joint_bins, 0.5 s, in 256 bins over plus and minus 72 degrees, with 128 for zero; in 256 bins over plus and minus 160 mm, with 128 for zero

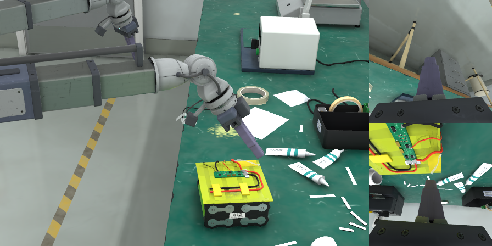R joints 22 96 96 -17 -58 30, 693 -498 860, 40 -43 -81, 73 68 0, 0. L joints 1 155 162 1 -70 -1, 848 182 829, 34 0 -94, 0 100 0, 0. Torso joints 564. Camera -119 -1177 1525, 57 66 -49, 76 -65 1

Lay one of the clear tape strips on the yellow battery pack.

128 131 131 129 124 130 1 128 128 128 128 128 128 1 128
